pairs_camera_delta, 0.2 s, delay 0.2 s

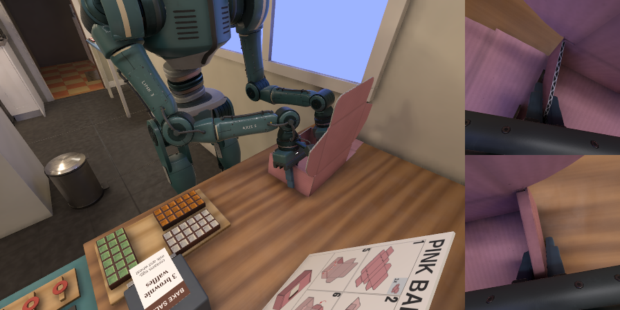R 193 87 692, 19 91 37, -73 39 -57, 12. L 366 -4 809, 32 85 41, -55 52 -65, 3. Base. Camera 514, -3 -80 -60

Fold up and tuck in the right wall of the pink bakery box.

R: position x=-5 y=+18 z=+14 rotation rx=-1.5 ry=+1.0 rz=+0.2 grip=-2 | L: position x=+2 y=+0 z=-1 rotation rx=+0.0 ry=+0.4 rz=+0.3 grip=+11 | base forward=+0 left=+0 turn_left=+0.0
